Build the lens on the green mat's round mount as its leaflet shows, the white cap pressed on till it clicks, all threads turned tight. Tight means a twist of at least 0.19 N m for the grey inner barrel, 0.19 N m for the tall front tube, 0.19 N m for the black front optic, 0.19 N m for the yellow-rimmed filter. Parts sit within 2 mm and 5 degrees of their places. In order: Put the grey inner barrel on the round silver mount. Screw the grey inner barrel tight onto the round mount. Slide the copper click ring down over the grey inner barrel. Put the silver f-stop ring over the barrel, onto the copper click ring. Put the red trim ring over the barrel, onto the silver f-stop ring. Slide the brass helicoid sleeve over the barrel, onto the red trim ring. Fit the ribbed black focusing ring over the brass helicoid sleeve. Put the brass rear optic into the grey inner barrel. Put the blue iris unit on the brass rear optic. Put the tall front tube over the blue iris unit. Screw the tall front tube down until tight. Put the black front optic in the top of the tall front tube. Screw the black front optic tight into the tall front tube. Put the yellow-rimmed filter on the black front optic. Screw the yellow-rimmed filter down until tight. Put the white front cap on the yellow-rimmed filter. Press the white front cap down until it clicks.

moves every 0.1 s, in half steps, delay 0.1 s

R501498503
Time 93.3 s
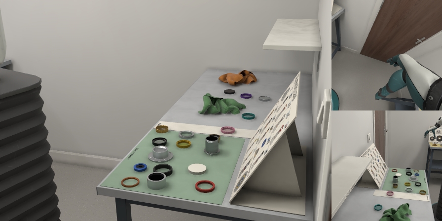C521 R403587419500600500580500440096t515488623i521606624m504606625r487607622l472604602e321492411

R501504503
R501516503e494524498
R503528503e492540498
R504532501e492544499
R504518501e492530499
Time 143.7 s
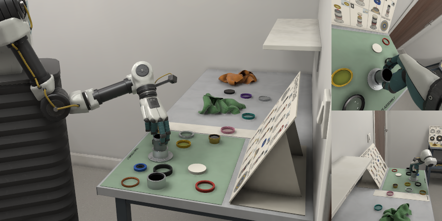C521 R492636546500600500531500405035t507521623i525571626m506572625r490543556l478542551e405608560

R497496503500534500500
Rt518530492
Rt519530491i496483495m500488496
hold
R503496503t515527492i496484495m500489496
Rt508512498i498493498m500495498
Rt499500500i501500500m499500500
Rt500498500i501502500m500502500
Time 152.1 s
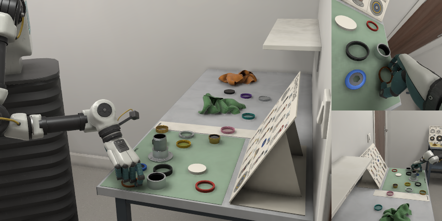C521 R470654505500600500563500422030t516516608i516578609m506543574r490540566l478539559e375602508

Rt499503500i500496500m500500498r500500498l501500499
Rt499504500i500495500m500500497r500500497l501500497
Rt500506498i501493497m500500497
Rt500507498m500500497r500500497
R499498502i501492497m500500497r500500497l500500498
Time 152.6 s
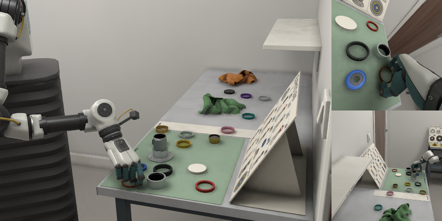C521 R471654505500600500563500422030t516516608i516578609m506544571r490540563l479539557e375602508

Rt500508498i501491497m500500497l500500498
Ri501490497m500500497r500501498l500500498
Rt500509498m500500497r500501498l500501498
R501494503i502489497r500501498
R501486503t500511497i502488496m500501498r500501498l500501498
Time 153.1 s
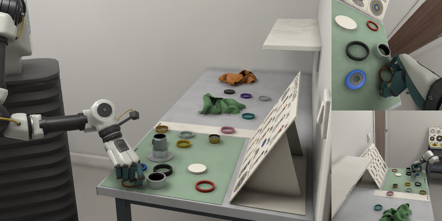C521 R470654505500600500563500422029t516517608i516579608m506544566r490541559l479540554e375602508

R501474503500498500500
R501456511500492500500i502487496m500501498r500501498l500501498
R505436523500482500500
R511426545500468500500
R515428570500458500500m500500499r499501499
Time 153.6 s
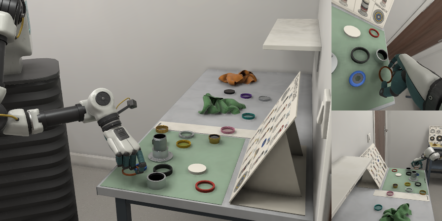C521 R471643508500600500570500428030t516517608i516579608m506545564r490542557l478541551e376599504

R521438591500448500500
R525452600500442500500
R526464603500438500500
R524474602500436500500
R525480600500434500500
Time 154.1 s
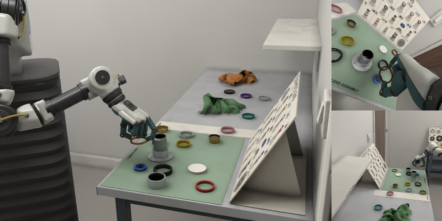C521 R477630531500600500596500471030t516517608i516579608m506545563r490543556l478542551e379605514

R523486598502434501500
R522490595502434501500
R522496595500434500500
R522500595500432500500
R521502597500432500500
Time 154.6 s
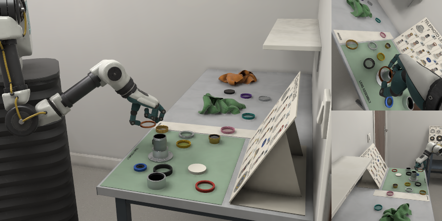C521 R483628557500600500595500530030t516517608i516579608m506545563r490543556l478542551e388611533

R523506598500434500500
R524512602500434500500
R523520600500436500500
R524528602500438500500
R521538597500444500500
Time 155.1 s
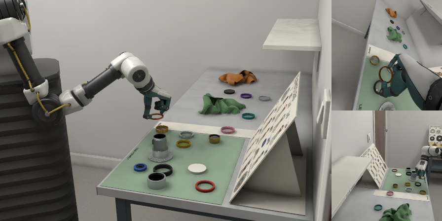C521 R489632583500600500562501578030t516517608i516579608m506545563r490543556l478542551e401610552

R519548590501450498500
R513554569501462498500
R507552542501474498500
R502542520500484500500
R500528506500492500500
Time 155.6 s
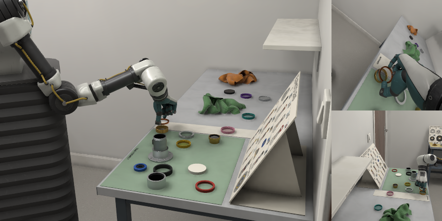C521 R493646601500600499530501595030t516517608i516579608m506545563r490543556l478542551e411605566

R499512502
R497502501501500498500
R497498501
hold
hold
hold
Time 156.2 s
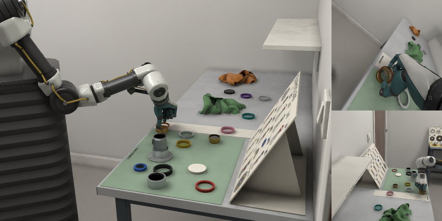C521 R493649601500600500528500596030t516517608i516579608m506545563r490543556l478542551e412605566

hold
R496496501
hold
R496496501
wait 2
R498500499
R498502499
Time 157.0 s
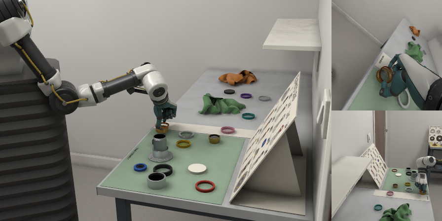C521 R493649601500600500528500596030t516517608i516579608m506545563r490543556l478542551e411605566

R496504501
R496502501
hold
R497498501
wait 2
Rt500509498i501490498
